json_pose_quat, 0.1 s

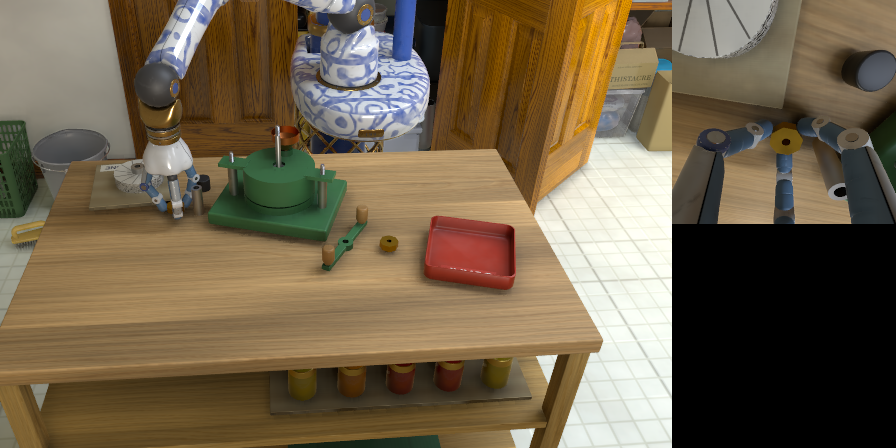R 510 -380 16, -1 0 -100, 25 97 0, 31, tips 0 -22 147, 22 12 147, -20 12 146. Base. Camera 1601 -176 761, -80 8 -59, 8 100 2
{"arm": {"position": [0.510, -0.380, 0.016], "rotation": [0.003, -0.126, -0.992, 0.002], "gripper": 0.031, "thumb": [0.000, -0.022, 0.147], "index": [0.022, 0.012, 0.147], "middle": [-0.020, 0.012, 0.146]}, "base": [0.000, 0.000, 0.000]}

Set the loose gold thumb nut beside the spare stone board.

{"arm": {"rotation": [0.003, -0.122, -0.992, 0.002], "gripper": 0.043, "thumb": [0.000, -0.030, 0.147], "index": [0.027, 0.016, 0.147], "middle": [-0.026, 0.016, 0.146]}}
